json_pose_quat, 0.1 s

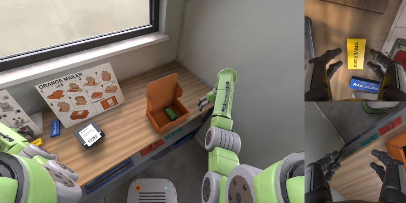R 543 -359 944, 0 0 -100, 1 100 0, 80, tips 18 -48 147, 18 48 147, -18 48 146, -18 -49 147. L 331 699 877, 0 -1 -100, 77 64 -1, 66, tips 19 41 147, 18 -41 147, -18 -41 147, -18 40 146. Base. Head 0 52. Camera 109 2 1565, 62 0 -79, 0 -100 0
{"right": {"position": [0.543, -0.359, 0.944], "rotation": [0.001, 0.007, 1.000, -0.001], "gripper": 0.080, "thumb": [0.018, -0.048, 0.147], "index": [0.018, 0.048, 0.147], "middle": [-0.018, 0.048, 0.146], "ring": [-0.018, -0.049, 0.147]}, "left": {"position": [0.331, 0.699, 0.877], "rotation": [0.001, 0.424, 0.906, -0.003], "gripper": 0.066, "thumb": [0.019, 0.041, 0.147], "index": [0.018, -0.041, 0.147], "middle": [-0.018, -0.041, 0.147], "ring": [-0.018, 0.040, 0.146]}, "base": [0.000, 0.000, 0.000], "head": [-0.002, 0.906]}

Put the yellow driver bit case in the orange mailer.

{"right": {"position": [0.543, -0.360, 0.944], "rotation": [0.001, 0.007, 1.000, 0.000], "thumb": [0.018, -0.048, 0.146], "middle": [-0.018, 0.048, 0.147], "ring": [-0.018, -0.048, 0.147]}, "left": {"position": [0.331, 0.699, 0.866], "rotation": [0.000, 0.424, 0.906, -0.001], "gripper": 0.045, "thumb": [0.019, 0.029, 0.147], "index": [0.018, -0.029, 0.147], "middle": [-0.018, -0.029, 0.147], "ring": [-0.018, 0.028, 0.146]}}
